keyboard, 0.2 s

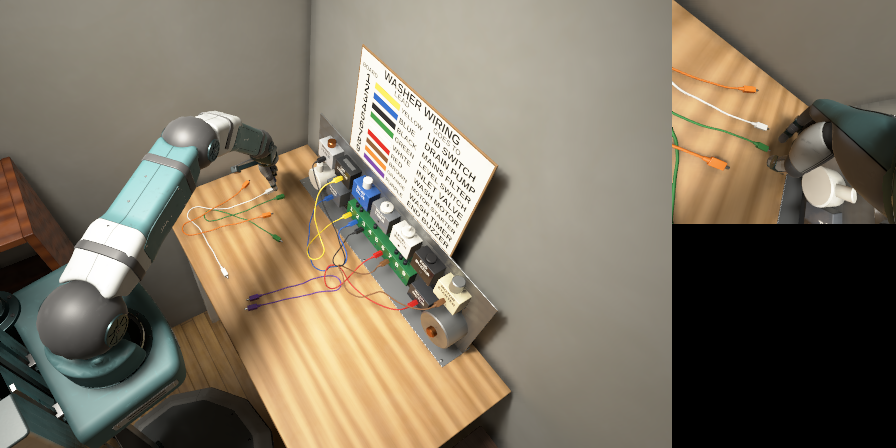R -119 1046 924, 27 94 -19, -14 23 96, 14, tips 15 26 124, 15 68 126, 6 43 73. Base. Camera 1134, 6 80 59, 100 -7 0

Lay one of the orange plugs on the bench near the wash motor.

> a15 r17 s26 i7 q5 l5
